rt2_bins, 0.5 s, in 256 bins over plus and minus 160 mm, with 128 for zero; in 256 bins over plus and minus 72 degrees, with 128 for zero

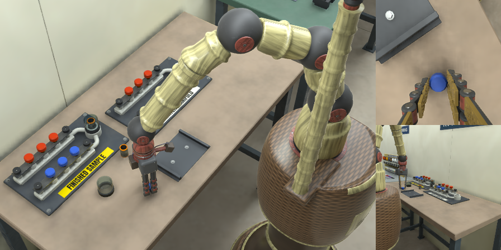R 379 435 909, 0 0 -100, -91 42 0, 30. Base. Camera -358 1042 2297, 44 -48 -76, -74 -67 0

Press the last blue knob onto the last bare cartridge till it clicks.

0 153 101 163 128 128 131 254 128 128 128
